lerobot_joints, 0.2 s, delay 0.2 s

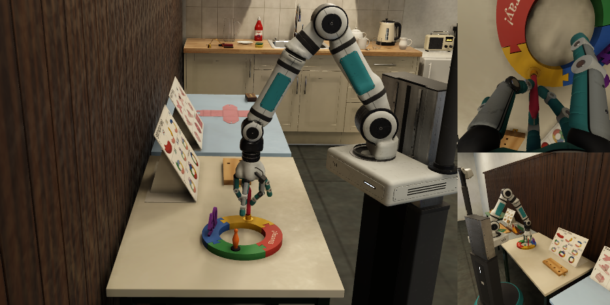R joints 25 23 130 -1 27 33, 417 -167 893, 0 -1 -100, 55 -83 1, 9, tips 0 -11 146, 92 -30 144, 7 10 146, -8 10 146, -89 -29 145. Torso joints 711. Base. Camera 1153 1320 1661, -38 -86 -34, -92 40 2
{"j1.pos": 24.8, "j2.pos": 23.1, "j3.pos": 130.0, "j4.pos": -1.2, "j5.pos": 26.6, "j6.pos": 32.6, "grip.pos": 6, "thumb_x.pos": 0.0, "thumb_y.pos": -11.2, "thumb_z.pos": 146.2, "index_x.pos": 92.1, "index_y.pos": -30.2, "index_z.pos": 144.1, "middle_x.pos": 7.4, "middle_y.pos": 10.5, "middle_z.pos": 146.4, "ring_x.pos": -7.8, "ring_y.pos": 10.5, "ring_z.pos": 146.5, "little_x.pos": -89.3, "little_y.pos": -28.7, "little_z.pos": 145.2, "t1.pos": 711.0, "forward.pos": 0.0, "left.pos": 0.0, "turn_left.pos": 0.0}

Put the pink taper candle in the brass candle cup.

{"j1.pos": 24.8, "j2.pos": 23.8, "j3.pos": 129.9, "j4.pos": -1.2, "j5.pos": 25.8, "j6.pos": 32.7, "grip.pos": 0, "thumb_x.pos": 0.0, "thumb_y.pos": 4.0, "thumb_z.pos": 137.0, "index_x.pos": 89.0, "index_y.pos": -29.4, "index_z.pos": 145.4, "middle_x.pos": -0.5, "middle_y.pos": -1.4, "middle_z.pos": 138.5, "ring_x.pos": 2.2, "ring_y.pos": -1.5, "ring_z.pos": 137.5, "little_x.pos": -89.2, "little_y.pos": -28.6, "little_z.pos": 145.2, "t1.pos": 711.0, "forward.pos": 0.0, "left.pos": 0.0, "turn_left.pos": 0.0}
